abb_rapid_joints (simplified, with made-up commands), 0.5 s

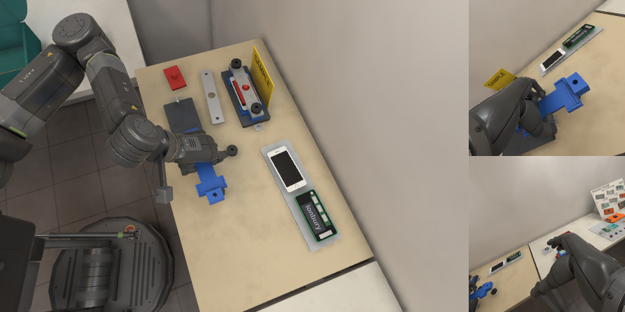R joints 118 78 -54 137 -91 77 -71, 386 -202 1164, 39 70 -60, 90 -44 7, 96, tips 15 -12 123, 21 106 124, 4 106 125, -13 107 122, -28 104 102. L joints 104 61 -83 125 62 -92 81, 480 251 924, 0 -1 -100, -95 -31 0, 22, tips 17 -21 107, 17 -71 108, 6 -45 63, -10 -42 56, -22 -42 50. Torso joints 187. Camera 525 40 1525, 5 37 -93, 100 -6 3
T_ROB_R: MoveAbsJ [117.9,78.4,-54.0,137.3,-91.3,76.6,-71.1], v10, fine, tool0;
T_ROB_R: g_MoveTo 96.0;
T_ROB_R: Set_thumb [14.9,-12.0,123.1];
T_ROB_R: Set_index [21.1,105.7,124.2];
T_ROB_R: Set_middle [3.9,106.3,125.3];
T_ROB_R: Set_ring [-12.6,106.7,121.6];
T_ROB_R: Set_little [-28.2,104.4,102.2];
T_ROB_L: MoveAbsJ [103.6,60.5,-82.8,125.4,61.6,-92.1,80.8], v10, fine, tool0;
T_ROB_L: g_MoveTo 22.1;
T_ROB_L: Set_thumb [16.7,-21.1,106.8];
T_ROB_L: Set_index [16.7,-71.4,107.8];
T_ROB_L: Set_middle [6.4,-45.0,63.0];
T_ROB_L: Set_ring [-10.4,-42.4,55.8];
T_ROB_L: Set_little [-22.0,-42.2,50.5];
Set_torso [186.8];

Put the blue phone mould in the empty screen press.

T_ROB_R: MoveAbsJ [117.9,78.4,-54.0,137.3,-91.3,76.7,-71.0], v10, fine, tool0;
T_ROB_L: MoveAbsJ [101.7,84.1,-79.2,129.5,65.9,-83.0,62.8], v300, fine, tool0;
T_ROB_L: g_MoveTo 6.6;
T_ROB_L: Set_thumb [16.5,-27.6,105.3];
T_ROB_L: Set_index [17.2,-65.2,106.0];
T_ROB_L: Set_middle [6.4,-45.1,63.0];
T_ROB_L: Set_ring [-10.6,-42.6,55.5];
T_ROB_L: Set_little [-21.5,-41.8,51.0];
